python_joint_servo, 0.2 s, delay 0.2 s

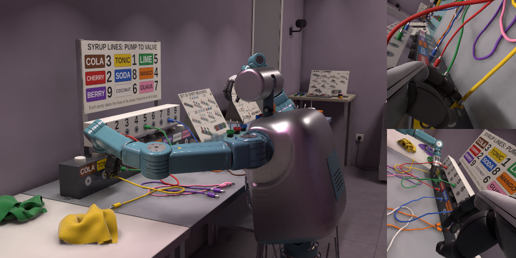R joints 109 76 -36 93 122 -103 -16, 426 -373 287, 8 18 -98, 58 79 19, 25, tips 15 27 125, 24 66 125, 6 67 126. L joints 103 49 -74 69 119 -74 -78, 648 269 60, 28 -9 -96, 0 100 -9, 10, tips 15 -34 124, 24 -59 126, 7 -59 125. Torso joints 151. Base. Camera -343 1550 520, 45 -88 -18, -89 -45 0
right.servo_j([1.902, 1.318, -0.620, 1.631, 2.130, -1.793, -0.278])
right.gripper.move(0.025)
right.move_thumb(0.015, 0.027, 0.125)
right.move_index(0.024, 0.066, 0.125)
right.move_middle(0.006, 0.067, 0.126)
left.servo_j([1.792, 0.856, -1.287, 1.196, 2.070, -1.294, -1.356])
left.gripper.move(0.010)
left.move_thumb(0.015, -0.034, 0.124)
left.move_index(0.024, -0.059, 0.126)
left.move_middle(0.007, -0.059, 0.125)
torso.move(0.151)
base.move(0.000, 0.000, 0.000)

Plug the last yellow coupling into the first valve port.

right.servo_j([1.902, 1.315, -0.622, 1.629, 2.127, -1.793, -0.279])
right.gripper.move(0.024)
right.move_middle(0.006, 0.066, 0.126)
left.servo_j([1.794, 0.821, -1.285, 1.128, 2.068, -1.311, -1.386])
left.gripper.move(0.000)
left.move_thumb(0.018, -0.060, 0.113)
left.move_index(0.021, -0.044, 0.120)
left.move_middle(0.006, -0.046, 0.119)
